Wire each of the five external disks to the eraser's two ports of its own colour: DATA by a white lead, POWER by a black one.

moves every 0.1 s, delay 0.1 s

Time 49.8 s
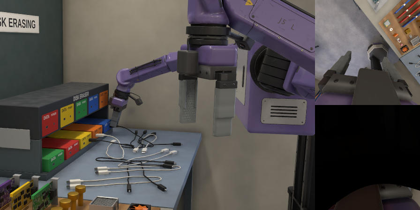C509 R454602711476597504518500598011e534523667 L521540420500600500456499590094e594524417

R495505502500500500500 L493500503 B500500500
hold
hold
hold
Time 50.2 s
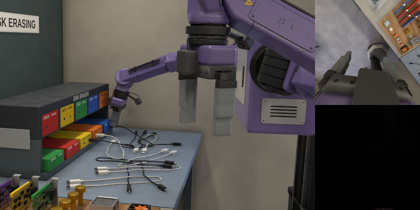C509 R454602711477597504518500598011e533523667 L521540420500600500456500590094e594524417

hold
hold
hold
R498505501500500500512
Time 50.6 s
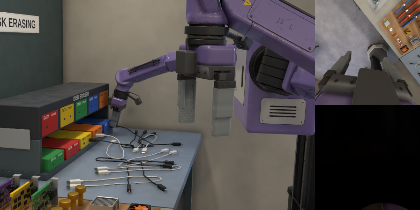C509 R454602711477597504518500598011e533523667 L521540420500600500456500590094e594524417

R499505500
hold
hold
R503498500
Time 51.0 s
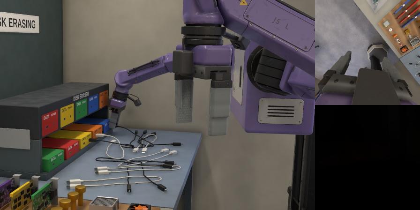C509 R453604711477597504518500598023e534523667 L520540420500600500456500590094e594524417

hold
R500500500
hold
hold
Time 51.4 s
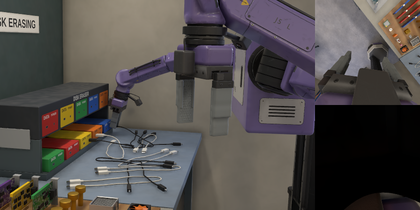C509 R454603711477597504518500598023e535522668 L520540420500600500456500590094e594524417

hold
hold
hold
R502493500
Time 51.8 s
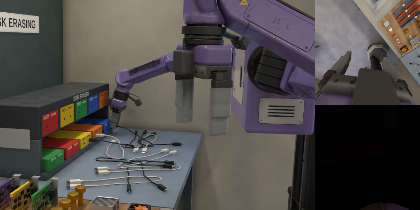C509 R454603711477597504518500598023e534522668 L520540420500600500456500590094e594524417

R504486499500499500500
R510476491500494500500
R518472480500487500500
R525479464500476501500
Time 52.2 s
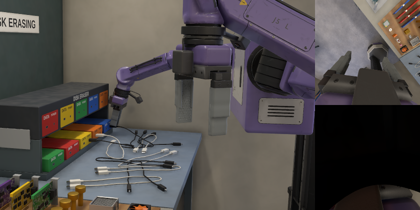C509 R455599711477597504516500599023e538519670 L520540420500600500456500590094e594524417

R530490452500467501505
R532499443499460501500
R533501440499457501500
R533502439499456501500
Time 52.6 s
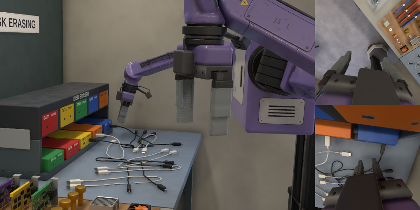C509 R465594695476597496481500598028e555514678 L520540420500600500456500590094e594524417

R534501438499456500500
R534501438499456500500
R534501439499457500500
R533502440498458500500
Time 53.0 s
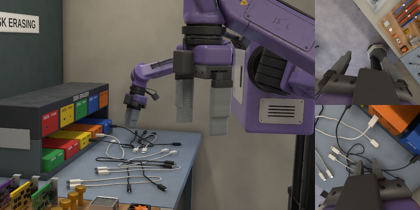C509 R476594673481597483433499574028e567517681 L520540420500600500456500590094e594524417

R532502443498459500500
R529502450498464500500
R524503458499469500500
R517506470499478500500
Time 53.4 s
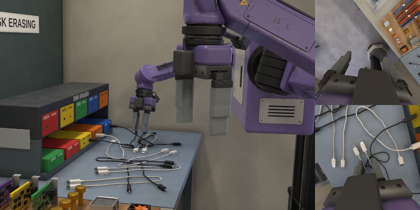C509 R486595653490596475406499533028e571520682 L520540420500600500456500590094e594524417

R511509481499486499500
R506509491499493499500
R502506496
hold
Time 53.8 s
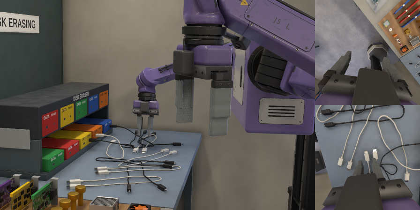C509 R491597644496596472401500513028e570519682 L520540420500600500456500590094e594524417

hold
hold
R501505500
R501512499
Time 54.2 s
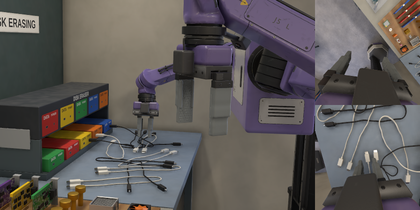C509 R491598644497596472401500512028e569519681 L520540420500600500456500590094e594524417

R502522498
R501528497501499500500e490501499
R501527498
R500522499
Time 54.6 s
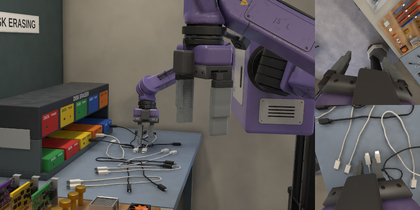C509 R491606643497596473401500511028e567519681 L520540420500600500456500590094e594524417

R500513500
R501507500
hold
R500500500500500500472
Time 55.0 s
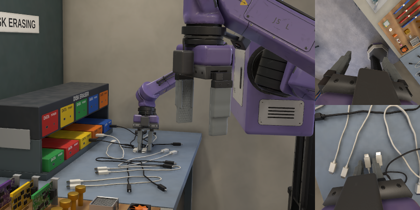C509 R491610643497596473401500511028e564519681 L520540420500600500456500590094e594524417

hold
hold
hold
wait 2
R500492500
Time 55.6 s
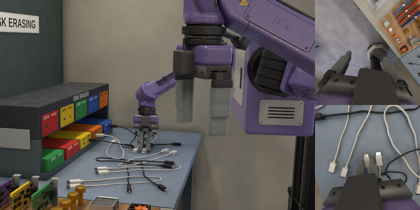C509 R491610643497596473401500511016e564519681 L520540420500600500456500590094e594524417

R500483500
R500467500
R501455500
R500444500500501500500
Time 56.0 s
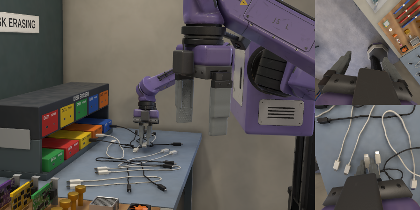C509 R491603643497596473401500511016e567519681 L520540420500600500456500590094e594524417

R498442504500504500500
R491457517500515500500
R483478532499529500500e509501501
R476499545499541499500
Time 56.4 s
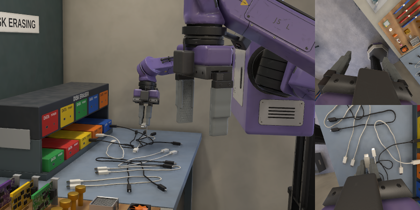C509 R490585646493596474402499522016e573521682 L520540420500600500456500590094e594524417

R473510551500546500500
R472517554500548500500
R472517554501549500500
R471517554501549500500
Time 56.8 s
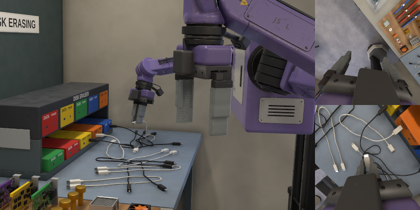C509 R481588664481596480429501570016e574520682 L520540420500600500456500590094e594524417

R471517554501549500500e481493499
R471517554501549501500e476493497
R472517552501547501500e471493495
R471516545501540501500 L500500500
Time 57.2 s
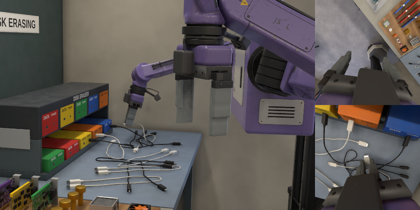C509 R471594684474596494482501598016e567518681 L520540420500600500456500590094e594524417

R470516537501531501500
R471515524501520501500
R474513514
R482509505
